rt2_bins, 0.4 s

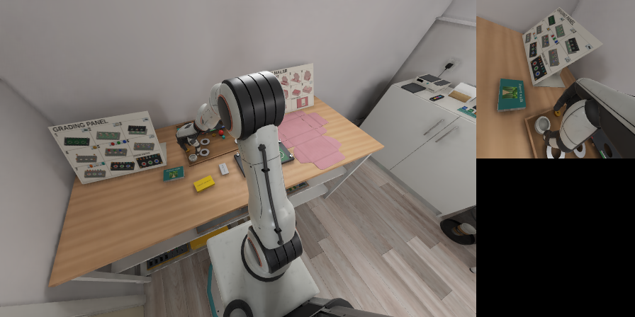R 654 134 73, 1 3 -100, 74 68 3, 34, tips 22 28 177, 22 105 178, 9 62 106, -14 57 94, -30 55 85. Base. Camera 12 127 731, 57 -25 -78, -40 -92 0

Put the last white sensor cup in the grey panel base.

0 129 130 123 128 128 129 191 128 128 128 128 128 128 128 128 128 128 128 128 128 128 128 128 128 128
